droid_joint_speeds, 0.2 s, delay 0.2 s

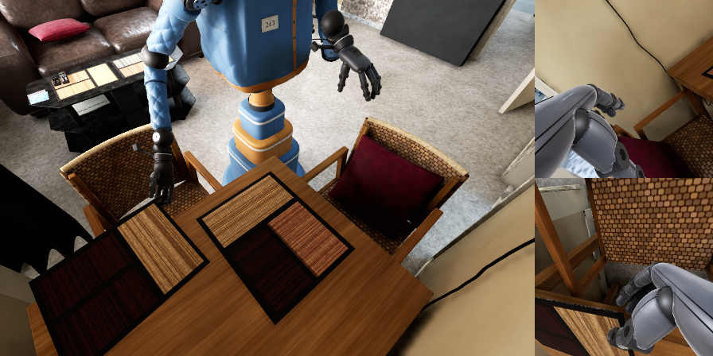R joints -40 19 24 88 -26 -10 -111, 194 -633 3, 77 -63 0, 0 0 -100, 32, tips 17 20 124, 26 70 125, 6 68 125, -15 70 121. L joints 20 5 -44 128 -20 -98 38, 438 50 256, 26 0 -97, -97 0 -26, 96, tips 17 13 122, 29 -106 123, 6 -107 125, -18 -107 121. Torso joints 434. Camera 842 -641 757, -49 38 -79, 63 77 -1

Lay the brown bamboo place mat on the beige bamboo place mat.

[0.18, 0.24, -0.12, -0.21, 0.11, -0.04, 0.06, 0.85, 0.000, 0.019, 0.000, -0.002, -0.019, 0.000, 0.000, -0.019, 0.000, 0.001, -0.016, 0.000, 0.00, 0.00, 0.00, 0.01, 0.00, 0.00, 0.00, 0.00, 0.000, 0.000, 0.000, 0.000, 0.000, 0.000, 0.000, 0.000, 0.000, 0.000, 0.000, 0.000, 0.000]
